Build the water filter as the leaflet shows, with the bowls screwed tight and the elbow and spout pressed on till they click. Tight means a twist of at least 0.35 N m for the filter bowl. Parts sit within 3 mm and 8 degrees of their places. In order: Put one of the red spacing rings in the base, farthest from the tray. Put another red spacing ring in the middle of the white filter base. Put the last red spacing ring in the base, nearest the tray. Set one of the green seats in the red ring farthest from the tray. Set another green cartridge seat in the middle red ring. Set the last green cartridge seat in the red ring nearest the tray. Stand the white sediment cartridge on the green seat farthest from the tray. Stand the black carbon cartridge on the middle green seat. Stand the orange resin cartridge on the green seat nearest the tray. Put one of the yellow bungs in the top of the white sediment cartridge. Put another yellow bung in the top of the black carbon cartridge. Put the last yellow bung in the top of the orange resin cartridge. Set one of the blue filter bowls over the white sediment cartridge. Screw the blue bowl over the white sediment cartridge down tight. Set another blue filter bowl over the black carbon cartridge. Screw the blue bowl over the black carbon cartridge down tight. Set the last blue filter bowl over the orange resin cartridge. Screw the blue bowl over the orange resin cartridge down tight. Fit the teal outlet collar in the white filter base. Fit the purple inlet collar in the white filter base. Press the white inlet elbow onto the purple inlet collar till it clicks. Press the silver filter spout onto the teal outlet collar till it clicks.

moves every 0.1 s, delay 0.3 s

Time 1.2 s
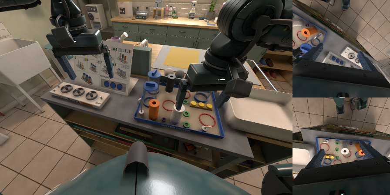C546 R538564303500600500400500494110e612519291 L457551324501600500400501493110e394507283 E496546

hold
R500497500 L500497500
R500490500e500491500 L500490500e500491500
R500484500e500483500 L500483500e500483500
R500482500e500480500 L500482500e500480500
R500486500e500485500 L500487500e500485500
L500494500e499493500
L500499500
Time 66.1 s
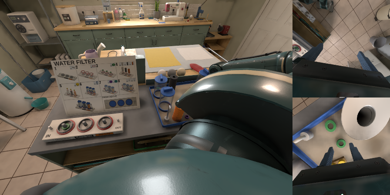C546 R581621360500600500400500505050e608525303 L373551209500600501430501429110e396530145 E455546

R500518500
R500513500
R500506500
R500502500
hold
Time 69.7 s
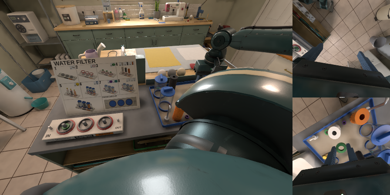C546 R563587351501600500400501505033e610518293 L373551209500600501430500429110e396530145 E455546

R448507482499499500500
R448507483
R447507483500500500500
R448507484
R448507485
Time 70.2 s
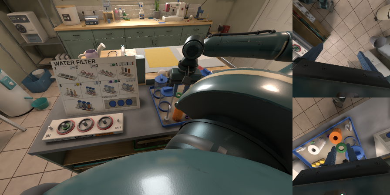C546 R535591341501600499400501504033e605523309 L373551209500600501430500429110e396530145 E455546

R448507486
R447507487
R447507488500500500500e440535533
R447507489e438528526
R446507489e438522520
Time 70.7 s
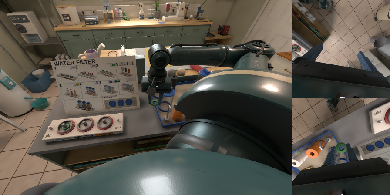C546 R504595331501600500400501505033e578545340 L373551209500600501430500429110e396530145 E455546

R446507490e438520513
R446507491
R446507492
R447507492
R446506493
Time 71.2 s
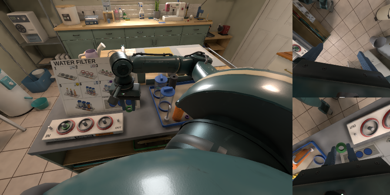C546 R478598326501600500400501505033e551555349 L373551209500600501430500429110e396530145 E455546

R446507495
R446508496
R446509497
R447514498
R451519499
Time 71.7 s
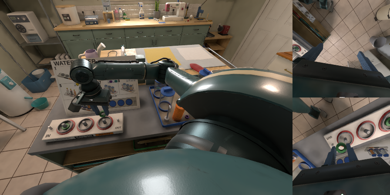C546 R448602322501600500400501505033e521561347 L373551209500600501430500429110e396530145 E455546

R465523500e473501485
R481524501
R492516501
hold
hold
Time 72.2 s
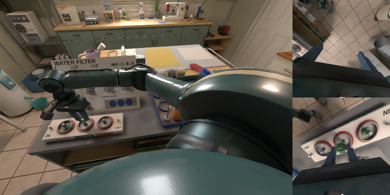C546 R425611321501600500400501505033e498562337 L373551209500600501430500429110e396530145 E455546

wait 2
R501502501
R500504501
R500506501501500499500
R500507500
R500510500
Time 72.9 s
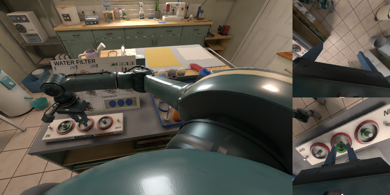C546 R424615321500600500400500505033e497563336 L373551209500600501430500429110e396530145 E455546

R500511500
R500508500
hold
hold
hold
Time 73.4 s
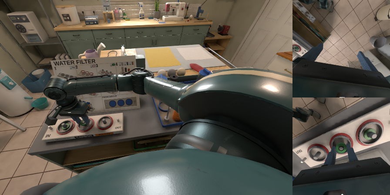C546 R424619321501600501400501505033e497565335 L373551209500600501430500429110e396530145 E455546

R500500500500500500510
hold
hold
hold
R500498500
